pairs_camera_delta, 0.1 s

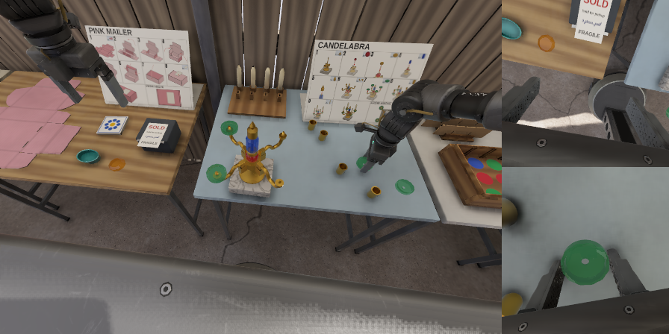R 423 -15 744, 0 54 84, 42 -76 49, 55. L -366 -164 486, 0 54 84, 99 10 -7, 110. Base. Camera 633, 0 -54 -84

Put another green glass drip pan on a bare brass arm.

R: position x=-21 y=-14 z=-40 rotation rx=+0.0 ry=-0.3 rz=-0.4 grip=-10 | L: position x=+0 y=+0 z=+0
